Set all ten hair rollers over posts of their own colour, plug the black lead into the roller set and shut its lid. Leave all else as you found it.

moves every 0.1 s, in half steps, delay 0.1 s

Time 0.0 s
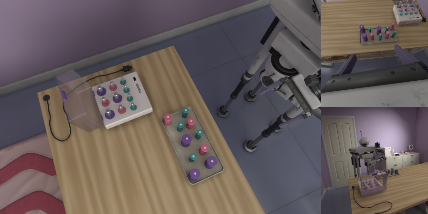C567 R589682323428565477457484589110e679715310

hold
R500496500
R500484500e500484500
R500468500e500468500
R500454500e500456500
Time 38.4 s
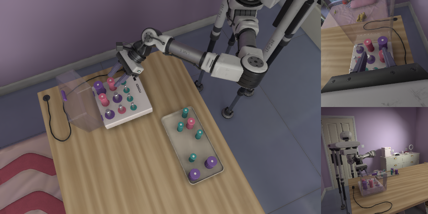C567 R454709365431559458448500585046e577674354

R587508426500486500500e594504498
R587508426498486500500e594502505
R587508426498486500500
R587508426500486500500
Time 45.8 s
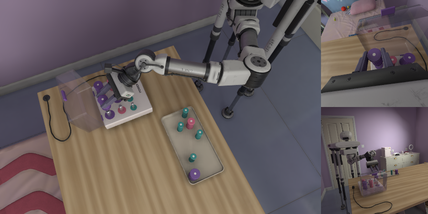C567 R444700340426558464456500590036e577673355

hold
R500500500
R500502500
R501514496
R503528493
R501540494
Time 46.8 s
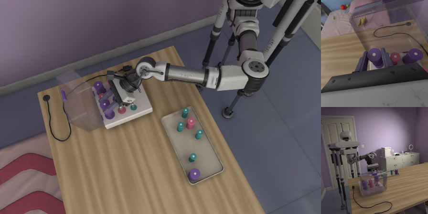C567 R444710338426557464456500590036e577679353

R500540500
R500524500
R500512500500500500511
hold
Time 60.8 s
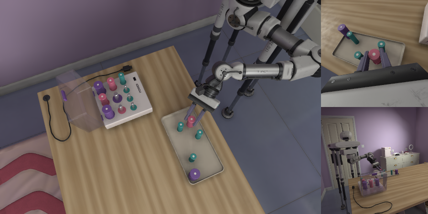C567 R528722328452561437420500560029e646686374

R440414514500504500500e446444472
R412440521500508500500e424456458
R395464525498514500500e413472453
R387484525498516500500e407484452
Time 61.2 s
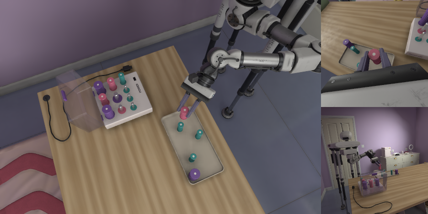C567 R517705330450561439422500563029e636674369

R385490525500516500500e404486457
R385494527500516502500e403490463
R386494529499516502500
R388494529498516500500
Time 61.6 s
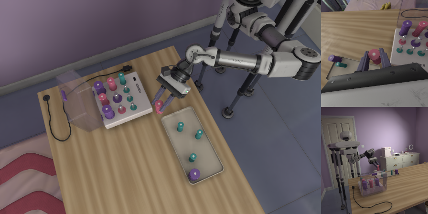C567 R493702336443561445430500571029e616671360

R388494529500518500500
R389494526500518502500
R395496525500516502500
R420496519500512500500
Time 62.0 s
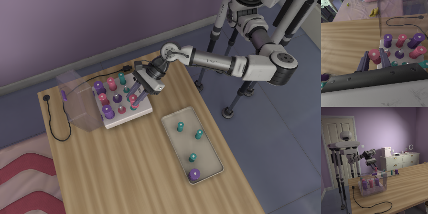C567 R469701341437561452439500579029e595670355

R450498514500508500500
R477498506
R492498502
hold
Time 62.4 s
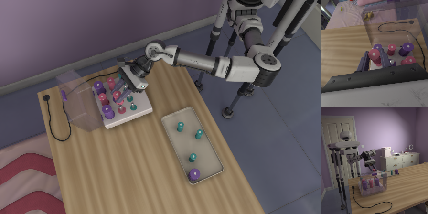C567 R457701344434561456444500583029e584671355

hold
hold
R500514498
R499528496
R499540496e503512497
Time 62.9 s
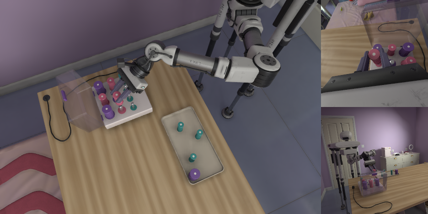C567 R457703344434561456444500583029e584672354

R501544498e501518496
R501550498e501526494
R500556498e496532493
R498552499e499526494
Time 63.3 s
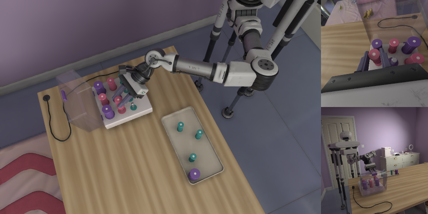C567 R457712343434561456444500583029e584676353

R498540500
R500522502
R500512500500500500511
hold
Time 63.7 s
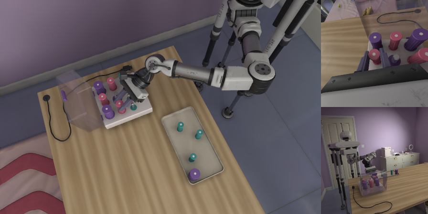C567 R456720344434561456444500583029e584680352

R500502500
hold
hold
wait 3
R502482501
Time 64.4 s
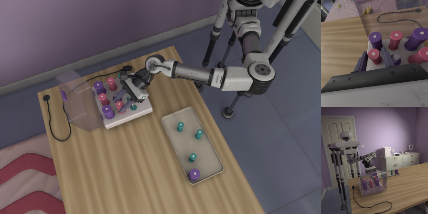C567 R456720344434561456444500583040e584681352

R506464501500500500492
R530448495
R555444487500496500500
R584462472500492500500
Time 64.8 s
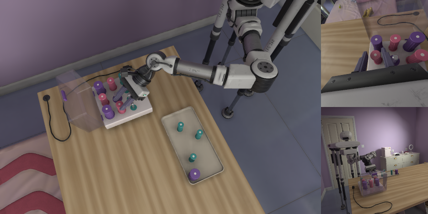C567 R459714344434561456444500583033e586677353

R601490466500490500500e595488512
R610508462500488500500
R610512462500486498500
R610512462500486498500
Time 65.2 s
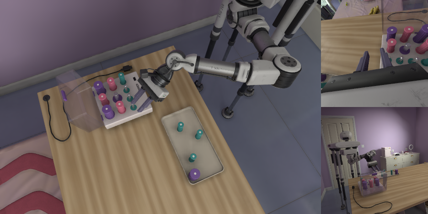C567 R478709337437561451439500579032e605675356

R610514460502486500500
R610514460502486500500e595510537
R610514462500486500500e593506544
R610514462500486498500
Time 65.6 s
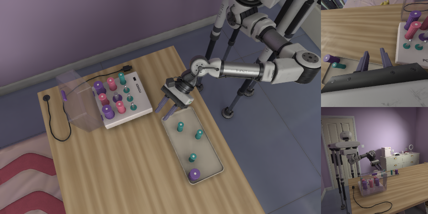C567 R502712329442561446431499572032e626677362

R610516462501486498500
R606520463502486500500
R599522466500486500500
R576518474500490500500e547508542
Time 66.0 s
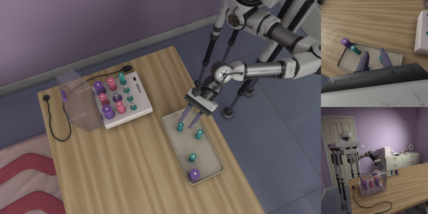C567 R525715321448561440424499565032e644680373

R549514482500492500500e529502528
R524508490e513502513
Re503504503
R502500500
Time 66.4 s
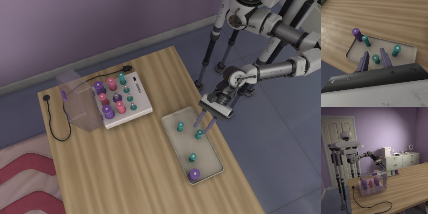C567 R536718318452561437420499561032e651682379

R500500500
hold
hold
R497508497
R496520493
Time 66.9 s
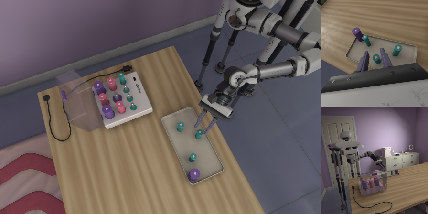C567 R537718318452561437420500560032e652682380

R496536493
R499546494
R500544498
R500532500
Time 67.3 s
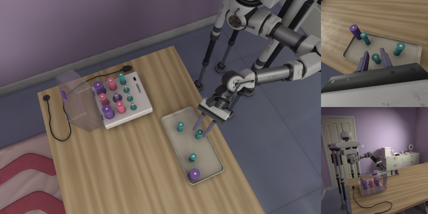C567 R536725316452561437420500561032e651687378

R500518502
R500510500
hold
hold
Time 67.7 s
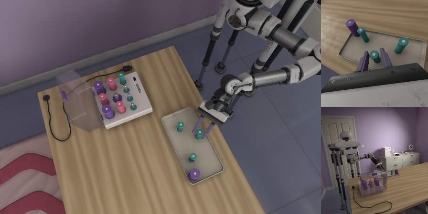C567 R536730316452561437420500560032e651691378

R500498500500500500468
hold
R500500500
hold
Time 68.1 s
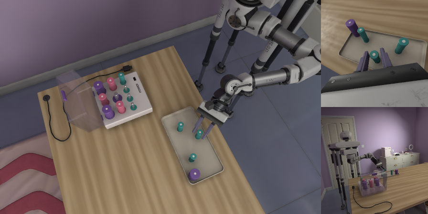C567 R536730316452561437420500560032e651691378

hold
hold
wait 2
R500486500
R500466500e499468502
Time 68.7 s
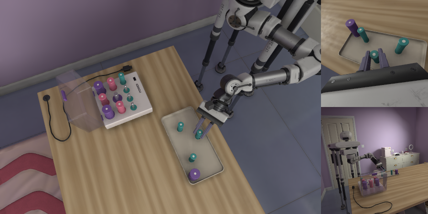C567 R536730316452561437420500560022e651691378

R500436500
R497412503
R481406515
R459414528500502498500
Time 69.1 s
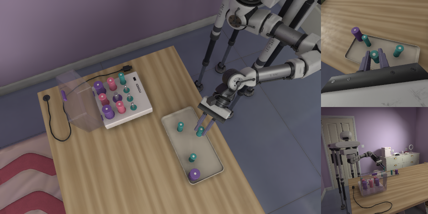C567 R536718316452561437420499560022e651682378

R436436544500510500500e458450479
R418458554500516500500
R409478560500520500500
R406490563500520500500
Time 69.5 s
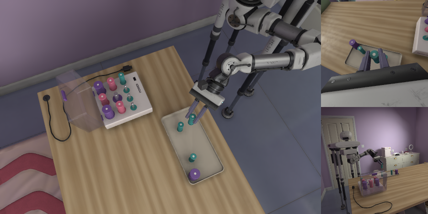C567 R524704324449562440424500565022e643672374

R406496565500520500500
R408496565500520500500e432484465
R408496565500520502500e429486468
R408496565500520502500e425486470
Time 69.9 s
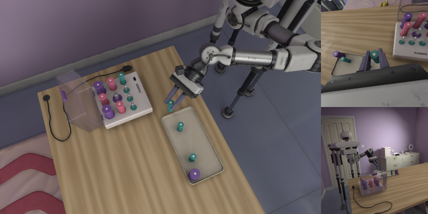C567 R504702338441562448434500575022e629669366

R406496565500520500500
R406496565500520500500
R408496565500520500500
R410494564500520502500
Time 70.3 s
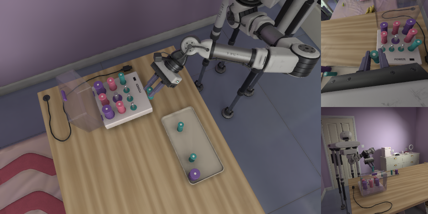C567 R484701351434562457446500584022e612666360

R412494564500520502500
R417496559500520500500e421490494
R436496544498514500500e438492498
R459496528498508500500
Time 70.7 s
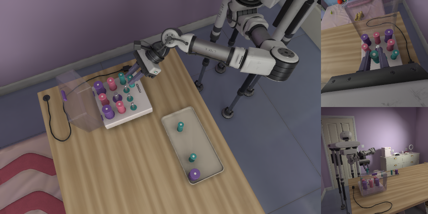C567 R466701364429562467458500591022e594665357

R481500515500504502500e480512494
Re492518494
hold
hold
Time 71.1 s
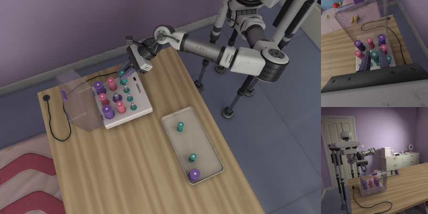C567 R460700368427561470462500592022e588667356

R500498500
hold
R500502500
R500514498
R497528495
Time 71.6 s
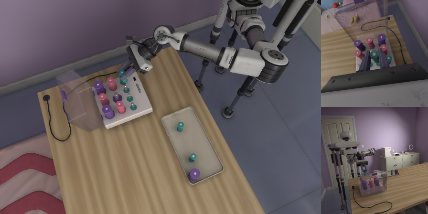C567 R460700368427561470462500592022e588667356

R497538495
R499544496
R500552498
R500556500
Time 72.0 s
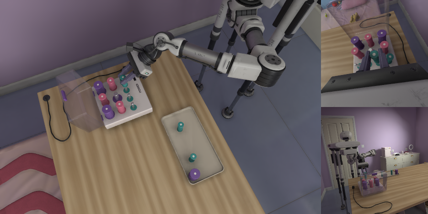C567 R460709367427561470462500592022e588671355

R500550500
R500538500
R500524500
R500512500500500500511
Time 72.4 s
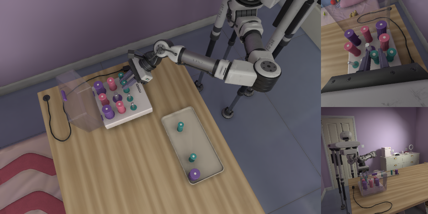C567 R460718367427561470462500592022e587677353

R500504500
R500502500
hold
hold
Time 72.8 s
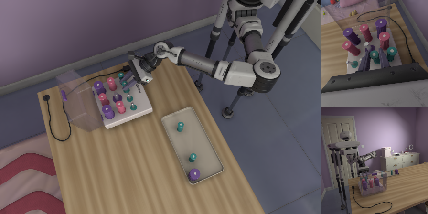C567 R460719367427561470462500592032e587679353

hold
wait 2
R500484502
R506466499
R525448486500498500500
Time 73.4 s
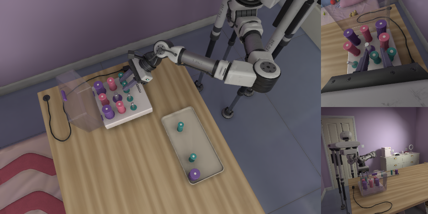C567 R460717367427561470462500592033e587678353

R546444471500496500500
R571464452500490498500e575474513
R584492439500482498500e587490512
R593510431500478500500e590502516
